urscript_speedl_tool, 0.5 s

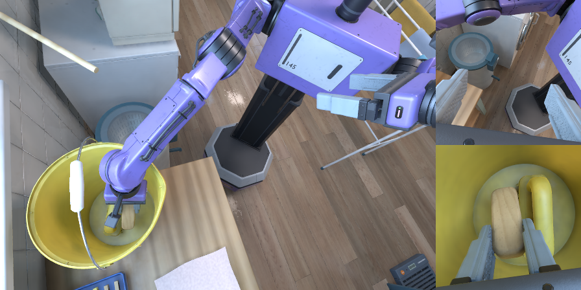R -134 683 90, -8 96 -26, -99 -9 -5, 35. L 284 281 254, -44 67 59, 82 3 57, 94. Camera 1663, 17 90 40, 98 -18 0

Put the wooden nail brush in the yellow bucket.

speedl(in_tool([-0.036, -0.016, 0.038, 0.14, -0.14, 0.11]), a=5) # right
rq_move(255) # right
speedl(in_tool([0.000, 0.000, 0.000, 0.00, 0.00, 0.00]), a=5) # left
rq_move(0) # left
